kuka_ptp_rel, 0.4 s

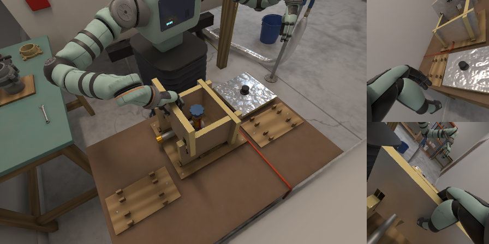R joints 40 79 -23 103 143 -89 -28, 443 -295 231, 0 6 -100, 15 99 6, 17, tips 12 25 104, 18 55 106, 2 55 106. L joints 27 59 8 119 117 -111 28, 438 302 251, 0 0 -100, -71 71 0, 36, tips 13 -15 105, 17 -64 106, 3 -64 105. Torso joints 238. Base. Camera 800 -486 725, -49 32 -81, 62 79 -6

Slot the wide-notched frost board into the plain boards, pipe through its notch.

R: PTP_REL {A1 -2.77, A2 -2.15, A3 -0.42, A4 -0.41, A5 -3.39, A6 2.06, A7 -2.55}
R: GRIP(1.9)
L: GRIP(36.6)
